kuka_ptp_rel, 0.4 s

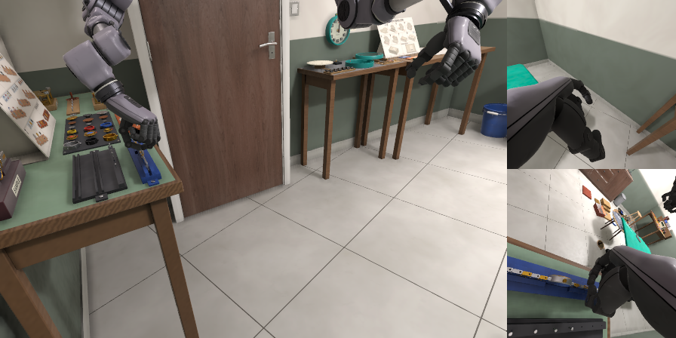R joints -18 45 103 68 -64 -80, 335 -431 909, 14 -19 -97, 22 96 -16, 0, tips 15 39 109, 21 51 110, 5 43 71, -11 40 64, -27 38 57. L joints 33 0 75 42 -83 -2, 607 106 1056, -28 -57 -77, -93 36 7, 32, tips 15 -14 109, 24 -79 111, 5 -43 74, -11 -40 66, -27 -38 59. Torso joints 633. Base. Camera 1064 -370 1197, -85 26 -47, 32 94 -6

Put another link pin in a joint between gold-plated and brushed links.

R: PTP_REL {A1 -1.39, A2 1.04, A3 0.46, A4 1.27, A5 2.81, A6 -0.84}
R: GRIP(0.6)
L: PTP_REL {A1 -0.06, A2 -0.03, A3 0.07, A4 -0.02, A5 -0.01, A6 0.02}
L: GRIP(32.4)
